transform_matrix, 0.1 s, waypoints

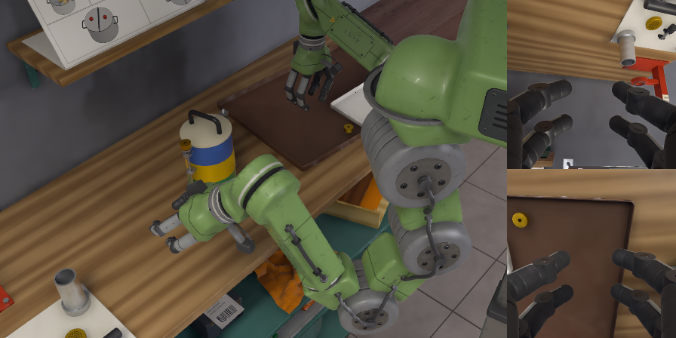R 487 -240 159, 5 1 -100, 25 97 2, 36, tips 18 -26 146, 18 26 146, -18 26 146, -18 -26 146. L 421 321 277, 75 1 -67, -2 100 0, 35, tips 18 26 147, 18 -26 146, -18 -26 146, -18 26 146. Base. Camera -103 784 997, 45 -59 -67, -83 -56 -6
right matrix: -0.968 0.246 0.048 0.487 0.247 0.969 0.011 -0.240 -0.044 0.022 -0.999 0.159; gripper: 0.036; thumb: 0.018 -0.026 0.146; index: 0.018 0.026 0.146; middle: -0.018 0.026 0.146; ring: -0.018 -0.026 0.146
left matrix: -0.665 -0.017 0.746 0.421 -0.012 1.000 0.012 0.321 -0.747 -0.002 -0.665 0.277; gripper: 0.035; thumb: 0.018 0.026 0.147; index: 0.018 -0.026 0.146; middle: -0.018 -0.026 0.146; ring: -0.018 0.026 0.146
base: 0.000 0.000 0.000

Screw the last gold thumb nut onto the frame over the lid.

right matrix: -0.992 0.117 0.052 0.476 0.118 0.993 0.012 -0.265 -0.051 0.018 -0.999 0.147; thumb: 0.018 -0.025 0.146; middle: -0.018 0.025 0.146
left matrix: -0.664 -0.019 0.748 0.420 -0.015 1.000 0.013 0.321 -0.748 -0.003 -0.664 0.277; gripper: 0.036; index: 0.018 -0.026 0.147; middle: -0.018 -0.026 0.147; ring: -0.018 0.026 0.147
